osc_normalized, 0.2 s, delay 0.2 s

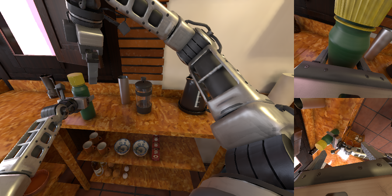R 475 -130 335, 42 9 -90, -90 16 -41, 110. L 719 -117 125, 78 -58 -24, -60 -80 -1, 71. Camera 110 -58 415, 66 -55 -50, -64 -77 0

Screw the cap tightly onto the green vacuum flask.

[0.000, 0.000, 0.000, 0.000, 0.000, 0.000, -1.00, 0.002, 0.000, -0.008, 0.000, 0.000, 0.000, -0.11]
